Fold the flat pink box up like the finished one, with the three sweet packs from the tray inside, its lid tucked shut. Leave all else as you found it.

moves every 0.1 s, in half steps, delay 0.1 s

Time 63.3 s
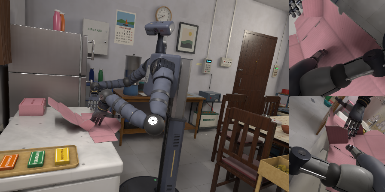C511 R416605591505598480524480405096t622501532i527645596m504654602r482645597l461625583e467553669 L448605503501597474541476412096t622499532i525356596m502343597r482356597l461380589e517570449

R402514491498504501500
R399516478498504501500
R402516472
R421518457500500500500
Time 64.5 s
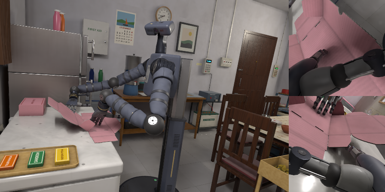C511 R384613572506597477522476405096t622501532i527644597m504654602r482645597l461625583e444552629 L448605503501597474540476412096t622499532i525356596m502343597r482356597l461380589e517570449

R518498510500496500500e510502534
R535494523500494500500i500499500
R545494526500494500500i501500499
R544490524501494502500i502500499
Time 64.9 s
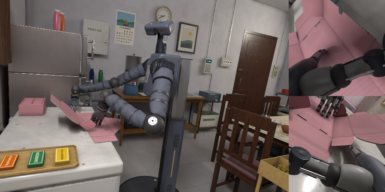C511 R388612574506597477524477406096t622501532i526643597m504654602r482645597l461625583e446553636 L448605502501597474540476412096t622499532i525356596m502343597r482356597l461380589e517570449

R539480513503492501500i502502498
R531470500503490501500i503501499
R527468483503488501500i503500501
R528470473504490500500i502499502
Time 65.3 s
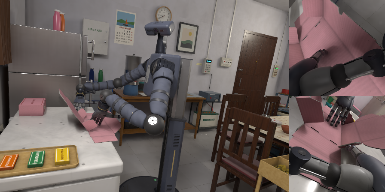C511 R397608577506598479530479407096t622501532i527643597m504654602r482645597l461625583e450554646 L448605503501597474540476412096t622499532i525356596m502343597r482356597l461380589e517570449

R529478467504500500500i501499502
R531484464506512501500i499500500
R535490466511522503500i498501499m502503497 Lm506504505
R536492470514530503500m502504495
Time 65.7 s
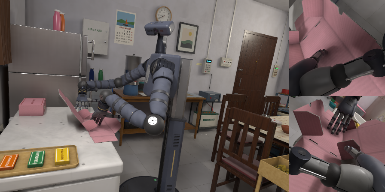C511 R403602571505599484529483406096t622501532i528642599m504652604r482645597l461625583e452554649 L448605503501597474540476412096t622499532i525356596m502343597r482356597l461380589e517570449

R535496473511532503500m503504495
R532500475512534500500i500500499m502503495 Li501501501
R529504475512534500500m500501498e506494513
R528506473512534500500m498499501
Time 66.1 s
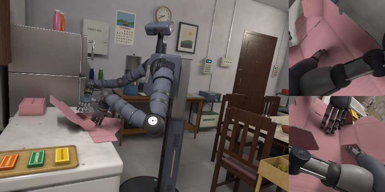C511 R411601565501600493506493400096t622501532i527643598m506656598r482645597l461625583e455554654 L448605503501597474540476412096t622499532i525356596m502343597r482356597l461380589e517570449

R525506475513534499500m496495506
R522506482511530498500m495492509
R508492509502510499500m496491510
R491480539496486500500m498493508
